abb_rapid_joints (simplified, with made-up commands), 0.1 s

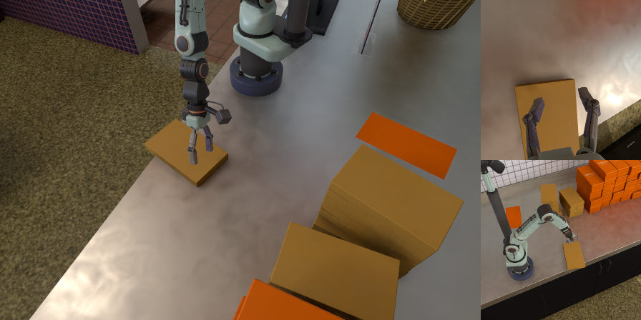R joints -1 37 20 124 2 0 88, 357 152 80, 28 27 -92, 90 25 35, 56. Camera 605 545 679, -40 -42 -81, -70 71 -2
MoveAbsJ [-1.2,37.5,20.2,123.7,1.6,0.3,87.7], v10, fine, tool0;
g_MoveTo 56.0;

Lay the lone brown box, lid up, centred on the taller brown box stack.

MoveAbsJ [11.3,38.9,16.9,129.9,-13.7,-11.2,66.2], v500, fine, tool0;
